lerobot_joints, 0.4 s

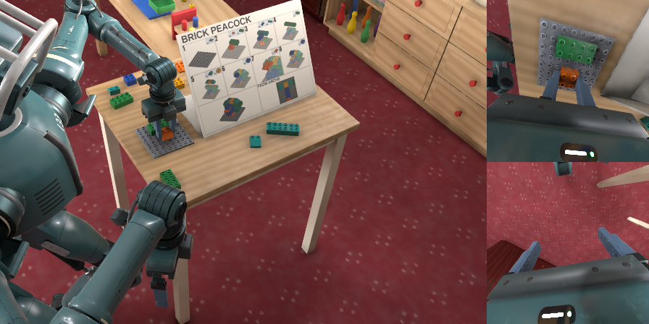R joints 109 46 -88 116 -71 98 -109, 382 -167 213, 0 0 -100, 0 100 0, 110. L joints 98 102 -109 138 80 -84 -16, 256 377 41, 0 1 -100, 79 62 0, 31. Torso joints 243. Base. Camera 523 -663 1077, -3 68 -74, 99 10 6
{"right_j1.pos": 108.9, "right_j2.pos": 46.5, "right_j3.pos": -88.2, "right_j4.pos": 115.5, "right_j5.pos": -71.5, "right_j6.pos": 98.1, "right_j7.pos": -109.3, "right_grip.pos": 100, "left_j1.pos": 97.8, "left_j2.pos": 102.1, "left_j3.pos": -108.9, "left_j4.pos": 137.6, "left_j5.pos": 80.3, "left_j6.pos": -84.0, "left_j7.pos": -15.7, "left_grip.pos": 28, "t1.pos": 242.7, "forward.pos": 0.0, "left.pos": 0.0, "turn_left.pos": 0.0}

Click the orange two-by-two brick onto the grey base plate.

{"right_j1.pos": 108.9, "right_j2.pos": 46.5, "right_j3.pos": -88.2, "right_j4.pos": 115.5, "right_j5.pos": -71.5, "right_j6.pos": 98.1, "right_j7.pos": -109.3, "right_grip.pos": 100, "left_j1.pos": 97.4, "left_j2.pos": 101.8, "left_j3.pos": -109.1, "left_j4.pos": 137.3, "left_j5.pos": 80.0, "left_j6.pos": -83.6, "left_j7.pos": -15.9, "left_grip.pos": 0, "t1.pos": 242.7, "forward.pos": 0.0, "left.pos": 0.0, "turn_left.pos": 0.0}
